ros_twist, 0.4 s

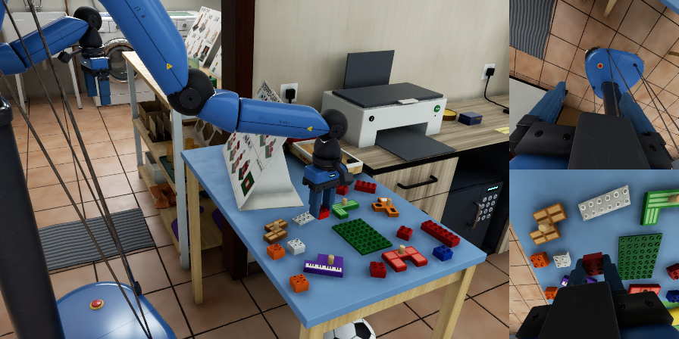R 487 -472 86, 0 0 -100, 99 -15 0, 30. L 223 222 247, 0 0 -100, 0 -100 0, 94. Base. Camera -214 -1015 631, 59 67 -45, 76 -65 3

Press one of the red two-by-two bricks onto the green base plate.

right_twist: {linear: {x: -0.001, y: 0.000, z: 0.034}, angular: {x: 0.00, y: 0.00, z: 0.00}}
right_gripper: {position: 0.000}
left_twist: {linear: {x: 0.000, y: 0.000, z: 0.000}, angular: {x: 0.00, y: 0.00, z: 0.00}}
left_gripper: {position: 0.094}
cmd_vel: {linear: {x: 0.000, y: 0.000}, angular: {z: 0.000}}
